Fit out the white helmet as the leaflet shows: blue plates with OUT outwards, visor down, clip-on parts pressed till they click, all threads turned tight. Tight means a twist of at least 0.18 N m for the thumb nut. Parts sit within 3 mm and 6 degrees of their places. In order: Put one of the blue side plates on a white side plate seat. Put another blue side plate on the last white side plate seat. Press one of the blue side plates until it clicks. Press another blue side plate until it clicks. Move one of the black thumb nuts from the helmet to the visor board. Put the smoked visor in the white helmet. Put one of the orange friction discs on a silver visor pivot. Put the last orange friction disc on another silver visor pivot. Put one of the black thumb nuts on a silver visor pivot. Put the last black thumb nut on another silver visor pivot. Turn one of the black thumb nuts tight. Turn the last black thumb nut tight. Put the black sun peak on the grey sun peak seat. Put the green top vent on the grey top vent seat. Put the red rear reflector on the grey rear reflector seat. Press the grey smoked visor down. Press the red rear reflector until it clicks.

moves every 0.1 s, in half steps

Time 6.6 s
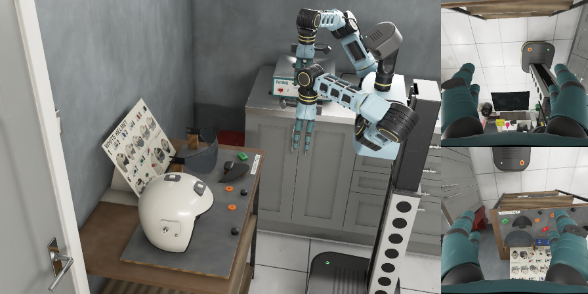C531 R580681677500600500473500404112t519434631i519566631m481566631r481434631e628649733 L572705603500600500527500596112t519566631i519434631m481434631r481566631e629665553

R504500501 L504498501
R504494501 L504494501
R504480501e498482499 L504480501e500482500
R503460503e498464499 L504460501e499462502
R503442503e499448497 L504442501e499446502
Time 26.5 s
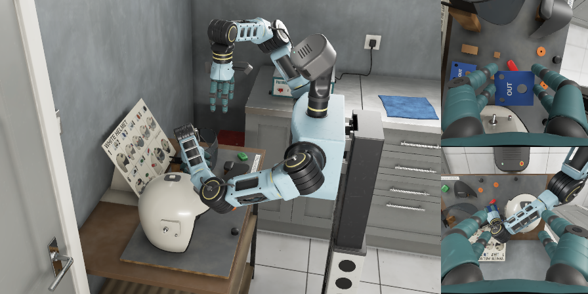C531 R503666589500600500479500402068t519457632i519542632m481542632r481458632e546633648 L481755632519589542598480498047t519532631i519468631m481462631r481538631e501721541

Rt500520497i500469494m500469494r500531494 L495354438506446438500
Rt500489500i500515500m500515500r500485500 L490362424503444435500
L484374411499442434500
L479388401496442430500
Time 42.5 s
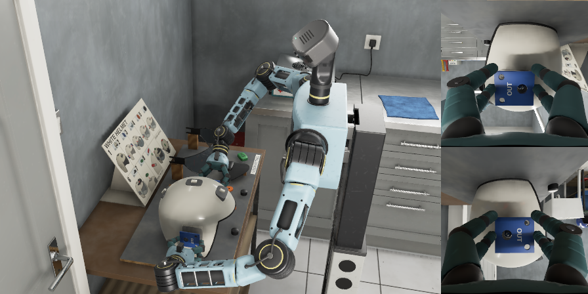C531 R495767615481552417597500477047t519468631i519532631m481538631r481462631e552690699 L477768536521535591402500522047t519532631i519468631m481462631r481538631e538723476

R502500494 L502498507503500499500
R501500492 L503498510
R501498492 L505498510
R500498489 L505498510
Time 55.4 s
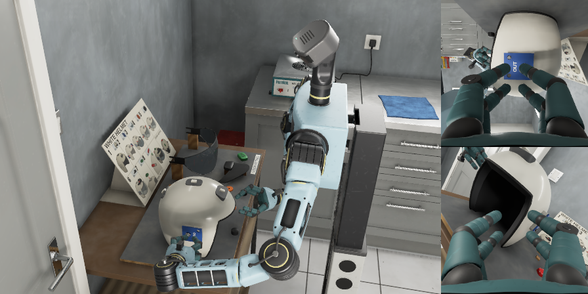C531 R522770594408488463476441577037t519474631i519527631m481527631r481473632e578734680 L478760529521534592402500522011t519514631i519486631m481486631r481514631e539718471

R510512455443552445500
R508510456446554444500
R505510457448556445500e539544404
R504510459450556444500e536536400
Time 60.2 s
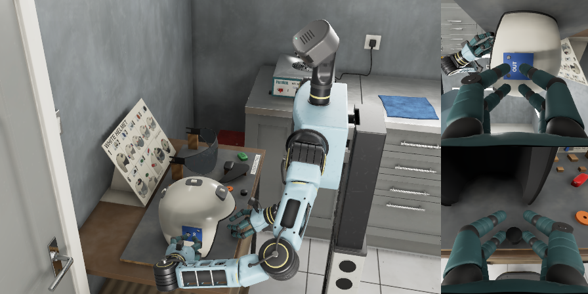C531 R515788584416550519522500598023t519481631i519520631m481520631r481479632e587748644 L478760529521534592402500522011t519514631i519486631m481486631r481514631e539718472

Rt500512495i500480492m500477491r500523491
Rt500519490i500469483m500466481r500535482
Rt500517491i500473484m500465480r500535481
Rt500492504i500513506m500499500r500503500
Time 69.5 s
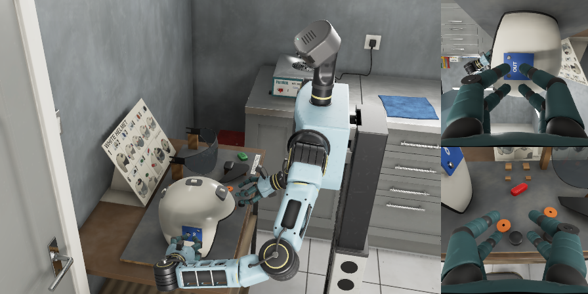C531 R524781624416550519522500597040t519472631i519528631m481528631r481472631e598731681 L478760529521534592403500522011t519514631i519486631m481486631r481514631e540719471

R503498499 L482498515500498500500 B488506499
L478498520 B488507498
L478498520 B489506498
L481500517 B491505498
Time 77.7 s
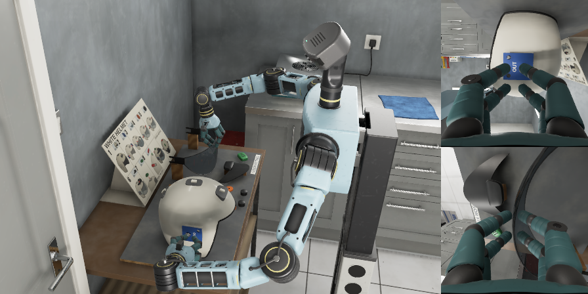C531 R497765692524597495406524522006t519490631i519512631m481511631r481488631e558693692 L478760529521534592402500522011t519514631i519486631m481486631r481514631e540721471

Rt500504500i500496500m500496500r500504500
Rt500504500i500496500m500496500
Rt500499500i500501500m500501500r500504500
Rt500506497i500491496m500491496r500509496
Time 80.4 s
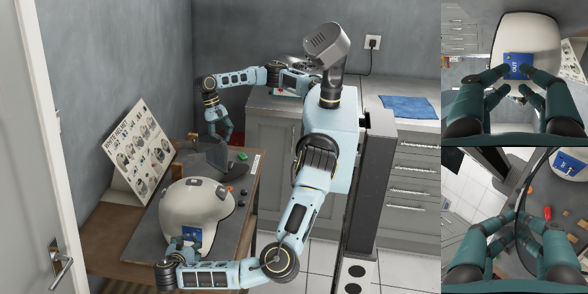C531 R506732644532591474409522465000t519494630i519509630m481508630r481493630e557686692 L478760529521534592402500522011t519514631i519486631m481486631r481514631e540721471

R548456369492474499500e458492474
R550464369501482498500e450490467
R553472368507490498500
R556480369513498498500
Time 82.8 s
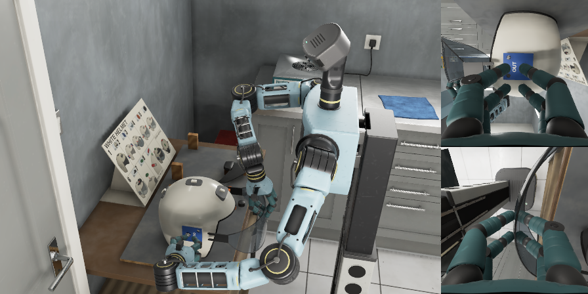C531 R540754563526596495406526520000t519494630i519509630m481508630r481493630e524689641 L478760529521534592402500522011t519514631i519486631m481486631r481514631e540721470

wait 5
R501498503t500514493m500473483
hold
hold
R502500505
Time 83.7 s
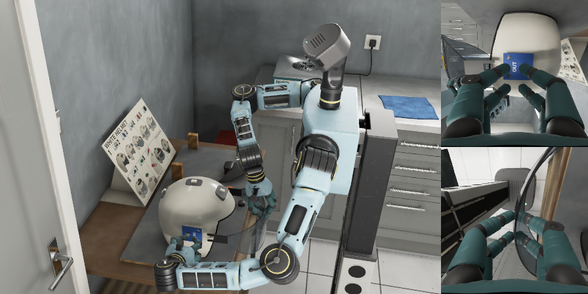C531 R539755563526597495406526520000t519494630i519509630m481508630r481493630e524689642 L478760529521534592402500522011t519514631i519486631m481486631r481514631e540721470

R504500508501498503500
R502502511501496504500
R502502513501494504500
R499502515501494504500
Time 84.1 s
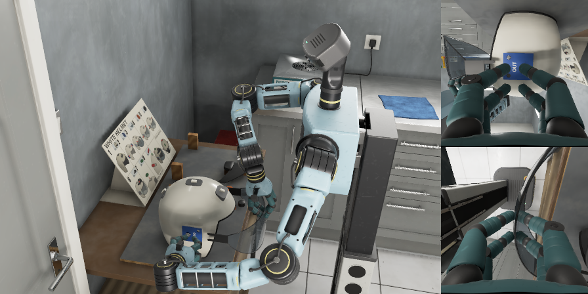C531 R539755564524597495405525519000t519494630i519509630m481508630r481493630e524689642 L478760529521534592402500522011t519514631i519486631m481486631r481514631e540721470

R496502516501494504500
R493502512
R490500509
R489500507
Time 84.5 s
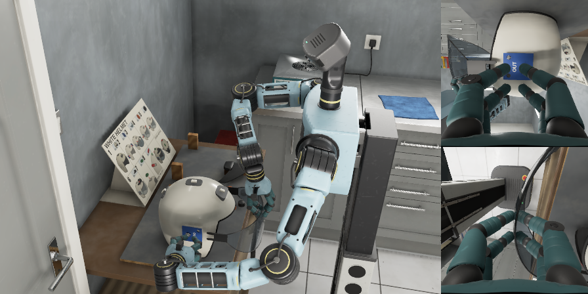C531 R538756566523597496404523516000t519494630i519509630m481508630r481493630e525688644 L478760529521534592402500522011t519514631i519486631m481486631r481514631e540721470

R490498505
R493498502
R494498500
R496498499
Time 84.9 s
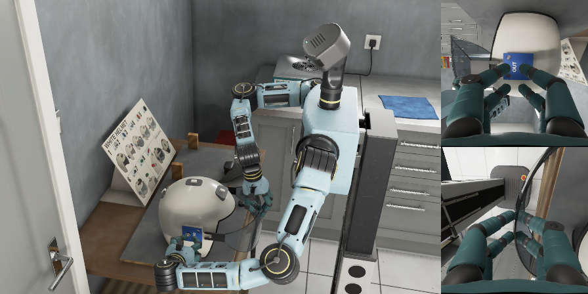C531 R536756566523597496404523516000t519494630i519509630m481508630r481493630e525688644 L478760529521534592402500522011t519514631i519486631m481486631r481514631e540721470

R497498497
R498498495
R496498494
R493500495499504502500
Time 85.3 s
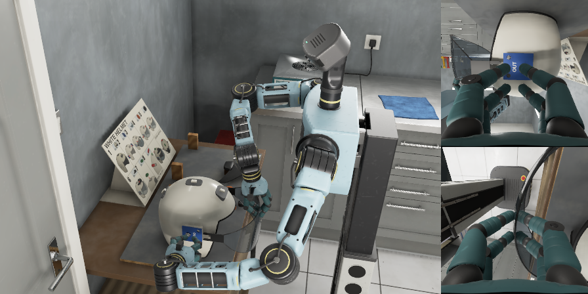C531 R535755566523597496404523516000t519494630i519509630m481508630r481493630e525688643 L478760529521534592402500522011t519514631i519486631m481486631r481514631e540721470

R491500497
R490500498499506502500
R489498500500504500500
R487500502500504500500
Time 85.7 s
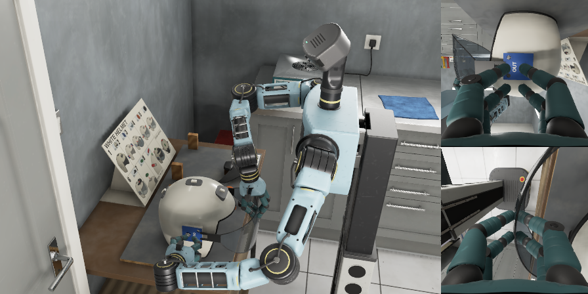C531 R533756565522597496404523519000t519494630i519509630m481508630r481493630e524688643 L478760529521534592402500522011t519514631i519486631m481486631r481514631e540721470

R484500503500504500500
R483500505
R483500505
R485502505
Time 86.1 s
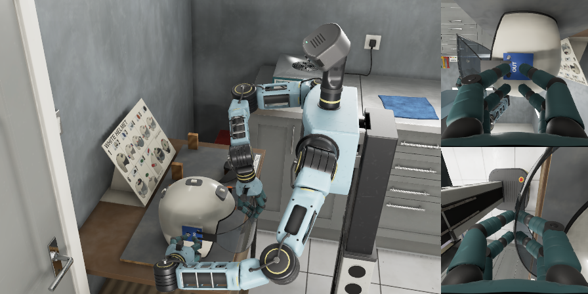C531 R530756565522597495405523520000t519494630i519509630m481508630r481493630e525689643 L478760529521534592402500522011t519514631i519486631m481486631r481514631e540721470

R487502506
R490500505
R492500504
hold
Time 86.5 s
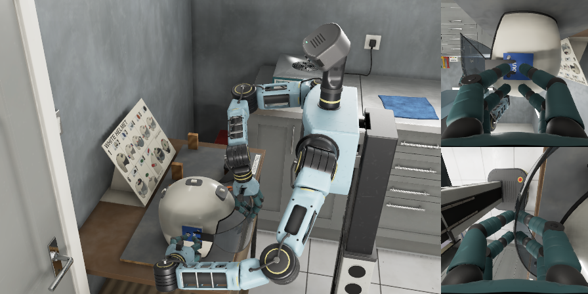C531 R528756566522597495405523520000t519494630i519509630m481508630r481493630e525689643 L478760529521534592402500522011t519514631i519486631m481486631r481514631e540721470

hold
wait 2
R501498503t499511495i501478487m501477486r501520488
R499498502t499509496i501480489m501479488r501517490
R497498503t499507497i501482491m501481490r501515492
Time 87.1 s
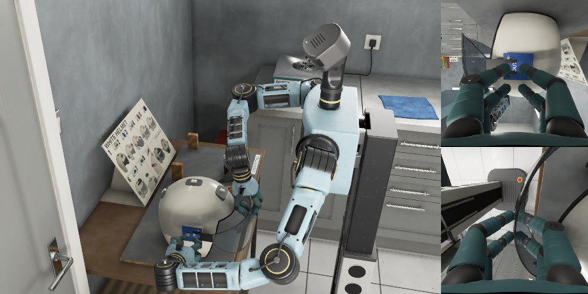C531 R527756566522597495405523521000t518493630i519509630m481508630r481492630e525689643 L478760529521534592402500522011t519514631i519486631m481486631r481514631e540721470

R494498504t500507497i501484492m501483491r501514493
R492498504t500506498i501485493m501484492r501513494e499490497
R490498505501500504500i501486493m501485492r501512494e499490497
R490498503503500510500t500506498i501487494m501486493r501512495
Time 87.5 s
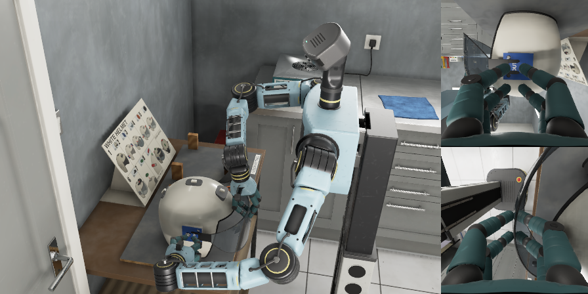C531 R526756566521598495405522521000t518492631i519509630m481508630r481492630e525688643 L478760529521534592402500522011t519514631i519486631m481486631r481514631e540721471

R492498504503500514500i501487494m501486493r501512495
R495498502505500517500i501488494m501486493r501511495
R497496503504500518500i501488494m501487493r501511495
R497498503505500521500i501488494m501487493r501511495
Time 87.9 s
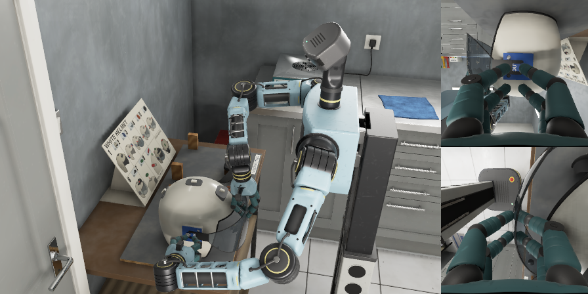C531 R524756566513599498403513521000t519492631i519509630m481508630r481492630e524686642 L478760529521534592402500522011t519514631i519486631m481486631r481514631e540721471

R497498503504500523500i501488494m501487493r501511495
R497498503506500524500t500505498i501488494m501487493r501511495
R497498503506500524500i501487494m501486493r501510495
R497498503506500524500
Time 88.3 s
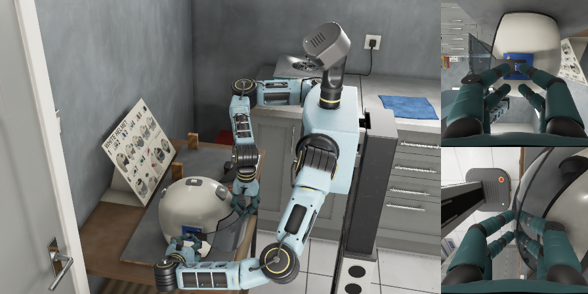C531 R523756567500600500402500521001t519493631i519510631m481509631r481492630e524683641 L478760529521534592402500522011t519514631i519486631m481486631r481514631e540721471

R497498503506500524500
R497498503504500523500
R495498502504500523500
R495498502505500521500
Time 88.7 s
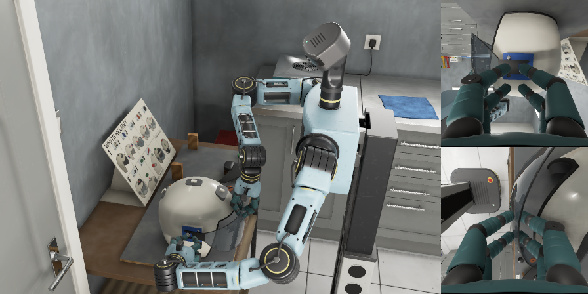C531 R522756567488599503403488521001t519493630i519510631m481509631r481492629e524681639 L478760529521534592402500522011t519514631i519486631m481486631r481514631e540721471

R497498503504500518500
R497498503503500514500i501486493r501509497e500486489
R499498504503500510500
hold
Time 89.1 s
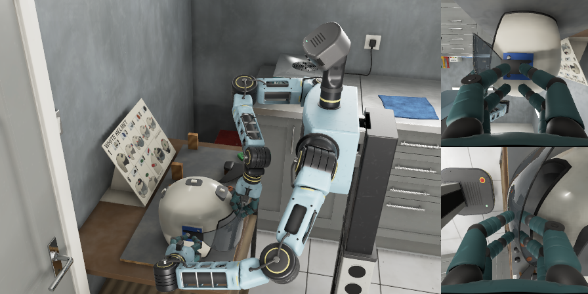C531 R521756567481598504404481521001t519493630i519510631m481510631r481492630e523679637 L478760529521534592402500522011t519514631i519486631m481486631r481514631e540721471

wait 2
Rt500503499i501489495m501488495r501506498
Rt500501499i500496498m500496498r500502499
Rt500499500i500501500m500501500r500499500
Rt500497500i500503500m500503500r500497500
Rt500497500i500504500m500503500r500497500
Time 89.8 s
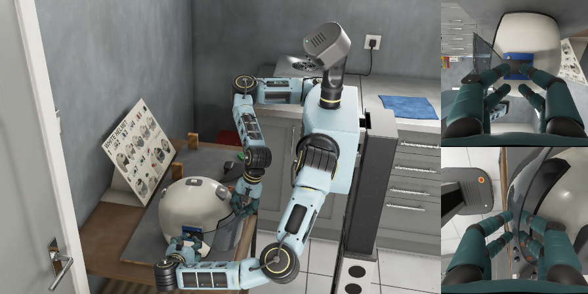C531 R520756567481598505404480521006t519490630i519513632m481512632r481490630e523679637 L478760529521534592402500522011t519514631i519486631m481486631r481514631e540721471

hold
Ri500501500
Rt500499500r500499500
hold
R502496501t500498500m500501499
R501492503r500499501
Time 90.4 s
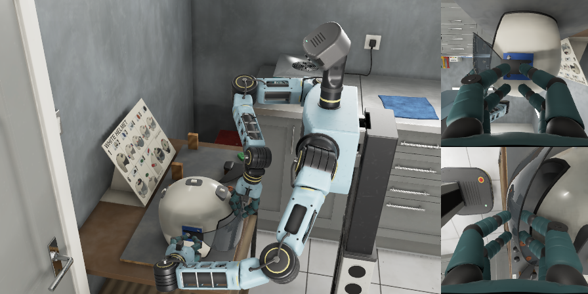C531 R520756567481598505404480521011t519487630i519514631m481514631r481488630e523679637 L478760529521534592402500522011t519514631i519486631m481486631r481514631e540721471

R501484503t500498501
R501478503r500499501
R499474502r500499500
R499474502
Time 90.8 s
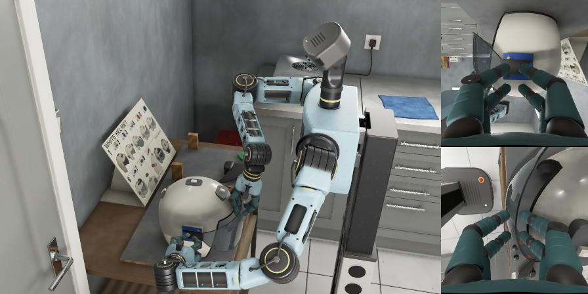C531 R520753567481598505404480521012t519486631i519514631m481514631r481487631e523677638 L478760529521534592402500522011t519514631i519486631m481486631r481514631e540721471

R499478502
R502484501
R502490501
hold
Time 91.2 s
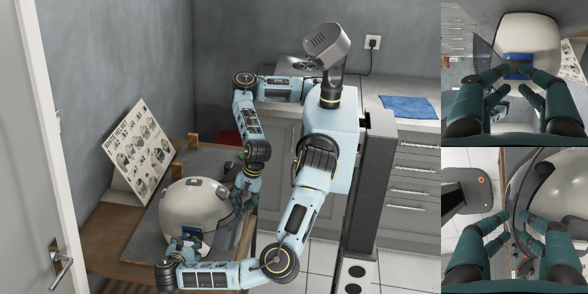C531 R520750567481598505404480521012t519486631i519514631m481514631r481486631e524676638 L478760529521534592402500522011t519514631i519486631m481486631r481514631e540721471

hold
hold
R506494502
R508486503
R510468502
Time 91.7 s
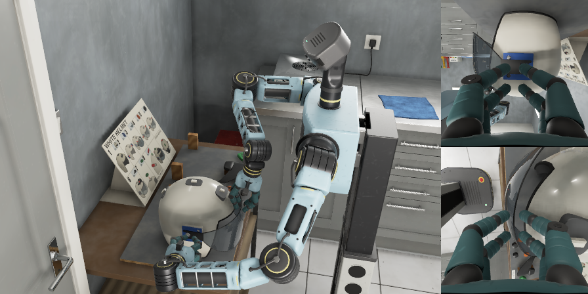C531 R520749567481598505404480521012t519486631i519514631m481514631r481486631e524676638 L478760529521534592402500522011t519514631i519486631m481486631r481514631e540721471

R511450500
R511436500
R511430500e504464508
R508438501e504468508
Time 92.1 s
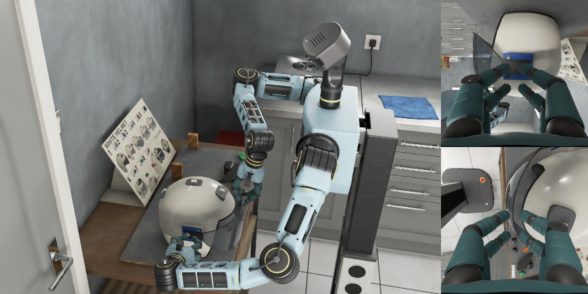C531 R521740567480598505404480521012t519486631i519514631m481514631r481486631e524672639 L478760529521534592402500522011t519514631i519486631m481486631r481514631e540721471

R506450502500500500500e504474501
R504470501
R502484501
hold
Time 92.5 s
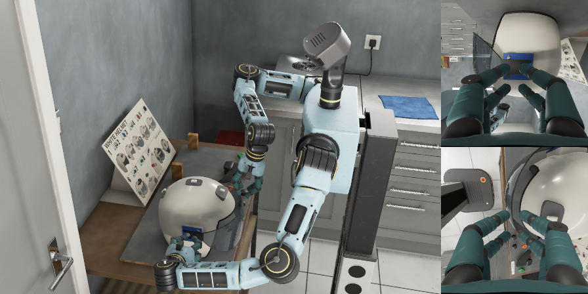C531 R522735567481598505404480521012t519486631i519514631m481514631r481486631e524669640 L478760529521534592402500522011t519514631i519486631m481486631r481514631e540721471

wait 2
Li500499500m500499500
Lt500508502i500492502m500492502r500508502
Lt500523505i500475505m500475505r500524505
Lt500538503i500460503m500462503r500537503
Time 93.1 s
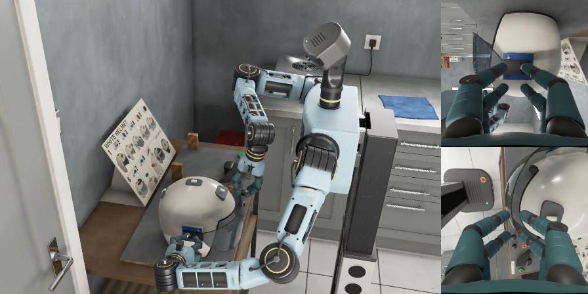C531 R522734567481598505404480521012t519486631i519514631m481514631r481486631e524669639 L478760529521534592402500522029t519523634i519478633m481478634r481522633e540721471

Lt500540498i500460499m500457498r500544498
Lt500529495i500469495m500468495
Lt500516496
Li500491497
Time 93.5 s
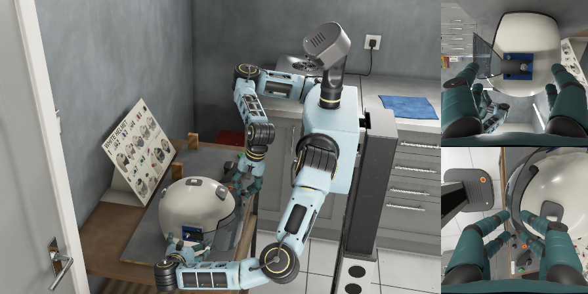C531 R522734567481598505404480521012t519486631i519514631m481514631r481486631e524669639 L478760529521534592402500522109t519564632i519438632m481437632r481563632e540721471

hold
hold
Rt500493502i500507502m500507503r500492503
Rt500476504i500524504m500524505r500475505
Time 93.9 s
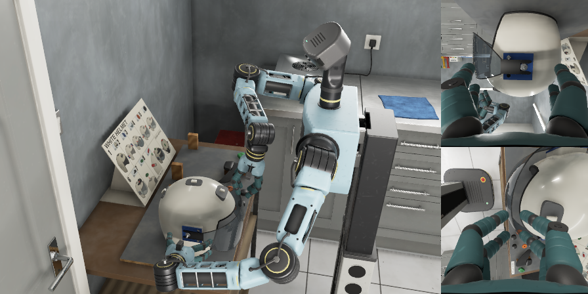C531 R522734567481598505404480521020t519482633i519518633m481518632r481482632e524669639 L478760529521534592402500522112t519566631i519434631m481434631r481565632e540721471

Rt500459502i500541502m500541502r500459502
Rt500458498i500544498m500543498r500457498
Rt500471496m500531496r500469496
Ri500517496m500517496r500483496
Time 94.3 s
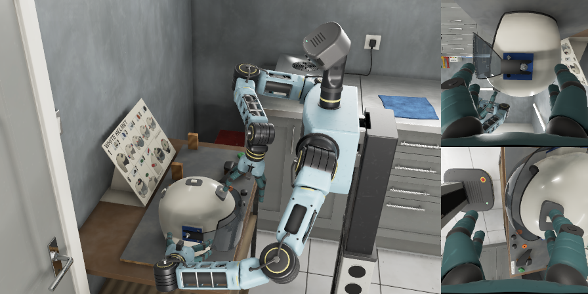C531 R522734567481598505404480521109t519436632i519562633m481561633r481439633e524669639 L478760529521534592402500522112t519566631i519434631m481434631r481565632e540721471

hold
Rt500499499
R503498503t500506499i500495499m500495499r500505499 Lt500494500i500506500m500506500r500495499
R505498510501502498500t500512500i500489500m500489500r500511500 Lt500488500i500512500m500512500r500489499
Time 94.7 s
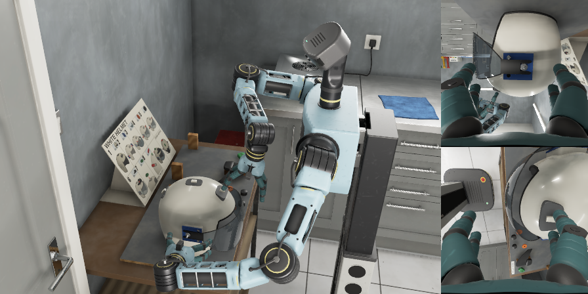C531 R522734567481598505404480521109t519438631i519563632m481563631r481438631e524669639 L478760529521534592402500522109t519563631i519437631m481437631r481563632e540721471

R505496521501504498500t500511500i500489500m500489500r500512500 L503496503t500488500i500512500m500512500r500489500
R506494541504510495500t500511500i500490500m500489500r500511500 L505486508502506505500t500489500i500511500m500511500r500489500
R507494558505514493500t500511500i500490500m500489500r500511500 L509470516507512511500t500489500i500511500m500511500r500489500
R506494577508516490500t500511496i500490499m500489498r500511496 L514446531511524521500t500489495i500511496m500511497r500489498
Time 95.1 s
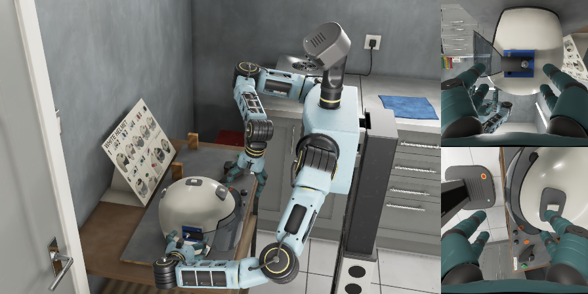C531 R522734572483598507405482524084t519451632i519551632m481551632r481450631e525668643 L478758530522533592403498524083t519549631i519450631m481450632r481551631e540721471

R503496591509518488500t500511489i500490494m500489492r500511491 L520422545517534530500t500489489i500511490m500511491r500489492
R502500601509518486500t500516482i500489488m500487486r500515484 L525396565522546540500t500483482i500515484m500514485r500487485
R498506604508516484500t500514484i500484482m500485483r500515484 L533380578527556548500t500486485i500515484m500515483r500485483
R494512604506514483500t500510489i500486485m500487486r500512487e531506579 L540372589529560553500t500490489i500512487m500512486r500487486
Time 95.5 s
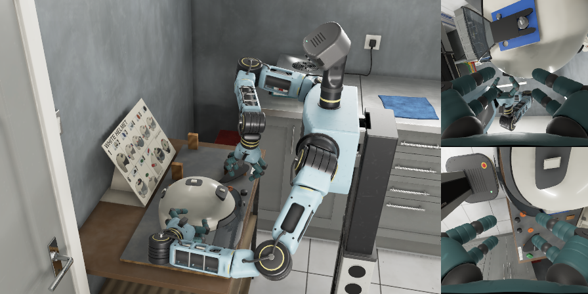C531 R522734588492599512407488534046t519471613i519533619m481532617r481469616e528669656 L482742540539530587416473547043t519529613i519469616m481469616r481532617e536720473

R492516604506512483500t500509494i500489489m500491490r500509491 L545374597529562553500t500492494i500509491m500509490r500490490
R493520602504510482500t500508497i500491493m500492494r500508495 L551384604529562555500t500493497i500508495m500508495r500491494
R493524602502508484500t500503499i500492496m500493497r500504498 L556394610528562557500t500497499i500503498m500503498r500493497
R491528599499506485500t500502500i500498498m500498499r500503499 L558410615527562559500t500497500i500503499m500503499r500497499
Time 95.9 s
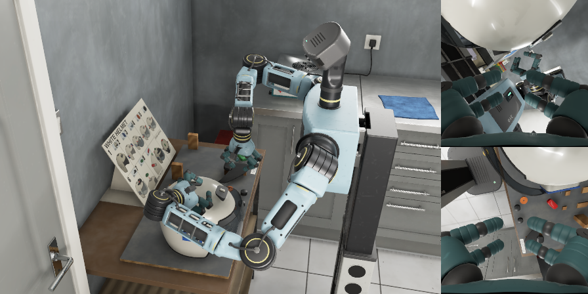C531 R520737604502599514408497538028t519479609i519522610m481522610r481477610e534671669 L490724556557533575448443564029t519522609i519477609m481476610r481522609e527721480

R491530601498506487500t500501500i500497499m500497499r500503499 L557422617529560562500t500499499i500502499m500502499r500498499e431488577
R491532599498504489500t500503499i500497498m500497498r500503498 L555440616530556564500t500495497i500507496m500507496r500494496e435484578
R493534600497504490500t500501499i500499499m500499499r500501499 L555456612531554567500t500498499i500503499m500503499r500497499e442482577
R494534598495504492500i500499500m500499500r500501500 L553474607531554567500t500496498i500507497m500507497r500493497e446474572
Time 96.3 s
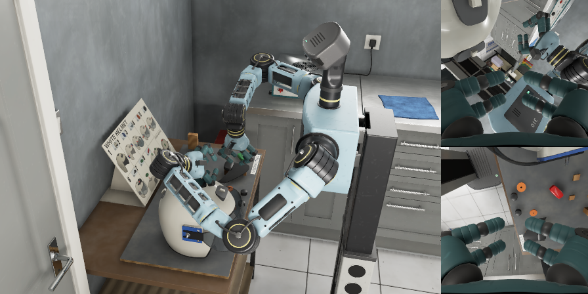C531 R518743620509599512409503541024t519481609i519521608m481521608r481479608e542674681 L498715574566544561494423563021t519518607i519481607m481481607r481518607e517719492

R494534598494504493500 L550488603531554567500t500502502i500499502m500499502r500502502e452474572
R496534599493504495500t500499501 L547502598531554567500e460478575
R496534599494504500500 L542516594531556567500e470486581
R498534599493504502500 L540528589529558566500
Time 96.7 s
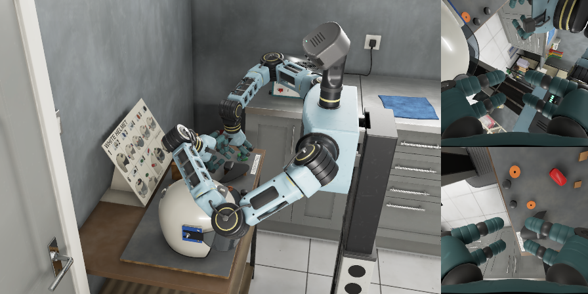C531 R517748636512599508410507543024t519480609i519520609m481520609r481480609e554677691 L505715590564559549540420544023t519520609i519481609m481480609r481520609e510716504

R498534597492504504500 L537538584527560565500
R500534598493502506500 L535550579523562564500
R500532598493502506500 L533560574522564561500
R503532597494502511500 L530572569519566560500
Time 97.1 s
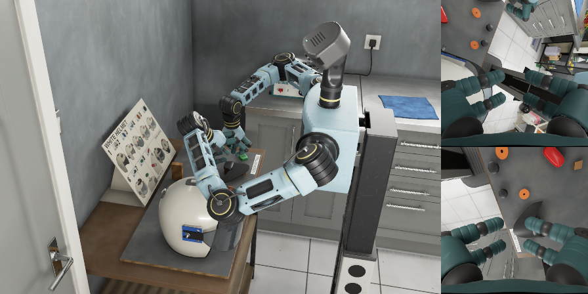C531 R516754652509600503410507544025t519480609i519520609m481520609r481480609e566680697 L510724603555575537576437514023t519520609i519480609m481480609r481520609e507714517

R504530595496502511500 L528582563515568559500
R504528589495502513500 L526594558510570559500
R503524578498502512500 L522606555508572558500
R504518559498502510500 L519616547505574557500
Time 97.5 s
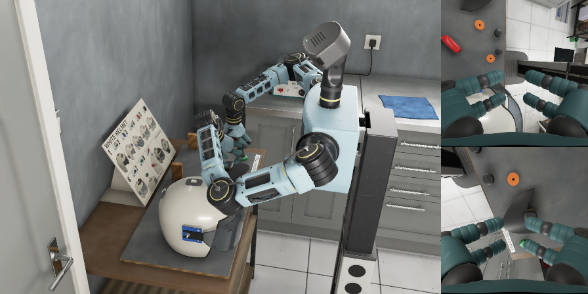C531 R516759666503600500410503544025t519480609i519520609m481520609r481480609e578681701 L513740613541589522591464478023t519520609i519480609m481480609r481520609e507712527

R504512542499502508500 L515624542502574554500
R502506524 L511628534498576552500
L509630527496576552500
L506630519495574549500e524510551
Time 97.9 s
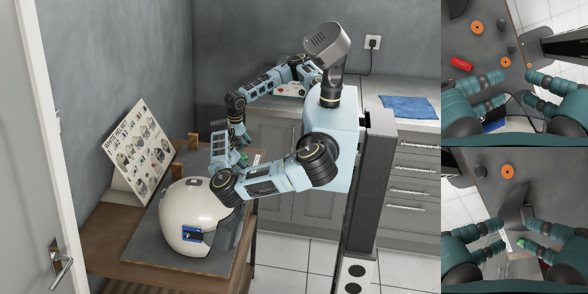C531 R516760670500600499411500545025t519480609i519520609m481520609r481480609e582682702 L515760618520598507580488441023t519520609i519480609m481480609r481520609e509712537

L504624512495568543500
L504610508494556534500
L503592503497542526500
L502568501498528516500
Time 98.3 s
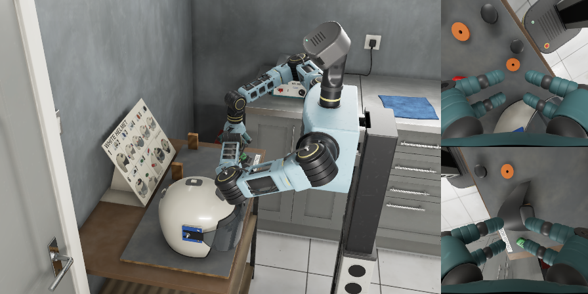C531 R516760670500600500411500545025t519480609i519520609m481520609r481480609e582682702 L514778620503600500560498420023t519520609i519480609m481480609r481520609e513714543

L501546498
L501526498501506504500
hold
hold
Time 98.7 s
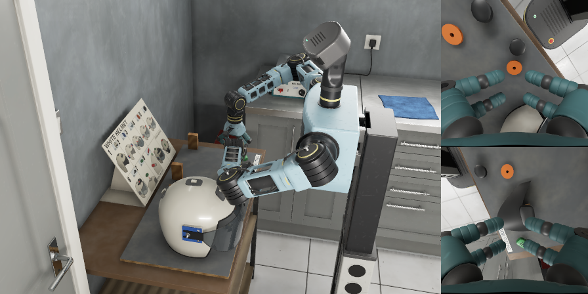C531 R516760670500600500411500545025t519480609i519520609m481520609r481480609e582682702 L514782620500600500556500417023t519520609i519480609m481480609r481520609e514715544

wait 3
R501498496
R500498494 L502500494
hold
R500498494
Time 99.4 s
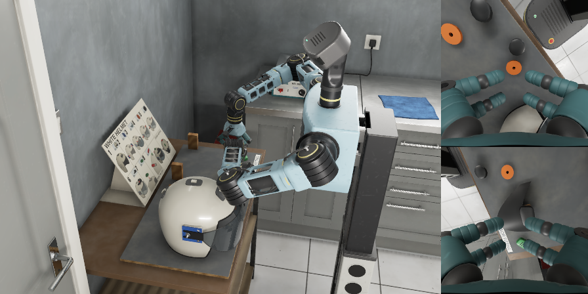C531 R516760670500600500411500545025t519480609i519520609m481520609r481480609e582682702 L514782620500600500557500418023t519520609i519480609m481480609r481520609e514715544

L501498496
hold
hold
L501504498
L501512498
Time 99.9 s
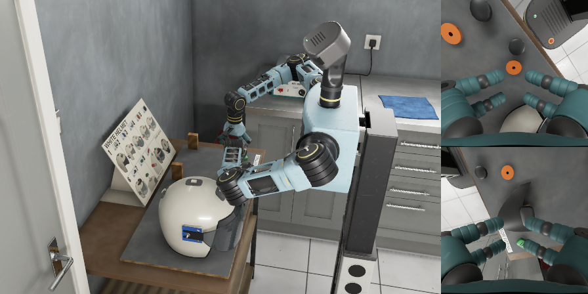C531 R516760670500600500411500545025t519480609i519520609m481520609r481480609e582682702 L514783620500600500557500418023t519520609i519480609m481480609r481520609e514715544

L501526498
L501538498
L501548498
L499552497
